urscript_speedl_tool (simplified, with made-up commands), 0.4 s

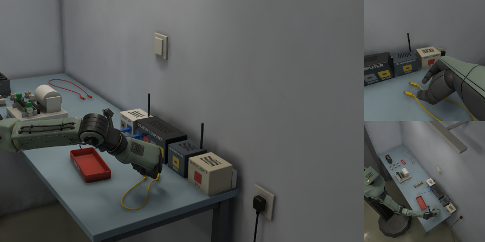R -80 687 1354, 6 83 55, 99 0 -10, 13, tips 19 34 149, 20 79 150, 8 53 89, -13 49 80. Base. Camera 747, 1 36 93, 100 -4 0

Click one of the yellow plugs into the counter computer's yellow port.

speedl(in_tool([0.027, -0.018, 0.059, 0.00, 0.18, 0.00]), a=5)
rq_move(252)
set_thumb([0.002, 0.016, -0.004])
set_index([0.002, -0.014, -0.005])
set_middle([0.000, 0.000, 0.000])
set_ring([0.000, 0.000, -0.003])
set_base([0.000, 0.000, 0.000])
